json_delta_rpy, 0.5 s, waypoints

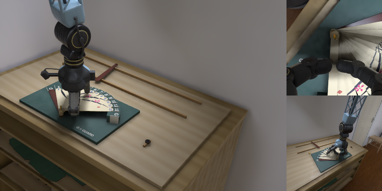R 556 -79 830, 4 4 -100, 73 68 6, 6, tips 0 -16 157, 30 111 168, 0 13 160, -30 110 167. Camera -65 -796 1472, 69 49 -52, 61 -79 7

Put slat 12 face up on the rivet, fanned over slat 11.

{"arm": {"position": {"x": -0.1, "y": 0.0, "z": -0.2}, "grip": 0.08, "thumb": {"thumb_x": 0.0, "thumb_y": -2.5, "thumb_z": 0.0}, "index": {"index_x": 0.0, "index_y": 0.6, "index_z": -0.7}, "middle": {"middle_x": 0.0, "middle_y": 4.0, "middle_z": -0.1}, "ring": {"ring_x": 0.0, "ring_y": 0.1, "ring_z": -0.1}}}
